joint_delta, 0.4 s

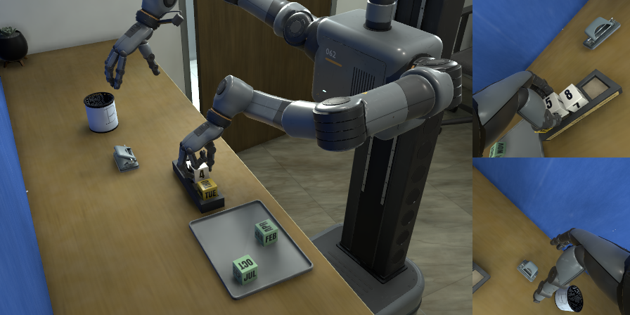R joints 33 101 -17 100 -86 66 -163, 544 -361 261, 0 0 -100, 100 0 0, 96, tips 17 -13 122, 29 106 123, 6 107 125, -18 107 121. L joints 91 23 -92 107 50 -81 99, 497 -139 72, 2 11 -99, -99 16 -1, 34, tips 16 -20 123, 26 -71 125, 6 -71 124, -13 -42 57. Torso joints 526. Base. Camera 1001 771 836, -46 -68 -57, -82 57 -1

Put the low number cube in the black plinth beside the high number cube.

L497502494505487501507485t502478495i499512497m500511497r500500500 B500500500
